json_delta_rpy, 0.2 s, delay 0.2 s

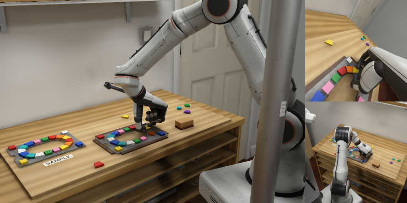R 560 211 15, 0 0 -100, 52 -86 0, 7, tips 24 47 154, 25 87 156, 9 63 89, -15 61 79, -31 59 72. Base. Camera -536 608 550, 88 -34 -33, -36 -93 -1

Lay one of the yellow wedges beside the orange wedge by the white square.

{"arm": {"grip": 0.09, "thumb": {"thumb_x": -0.1, "thumb_y": -2.5, "thumb_z": 0.0}, "index": {"index_x": -0.5, "index_y": 3.1, "index_z": 0.1}}}
